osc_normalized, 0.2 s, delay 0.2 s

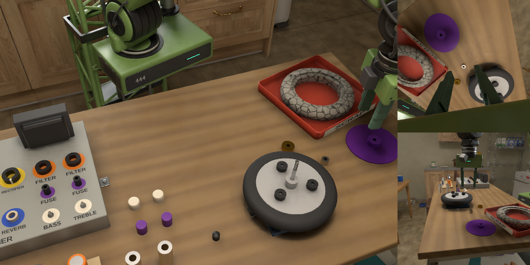R 819 145 162, 0 -1 -100, 88 -48 0, 44. Base. Camera 1106 -507 769, -55 40 -73, 58 81 0

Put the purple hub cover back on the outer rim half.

[-0.023, 0.209, -0.200, 0.007, -0.008, 0.159, 0.15, 0.000, 0.000, 0.000]
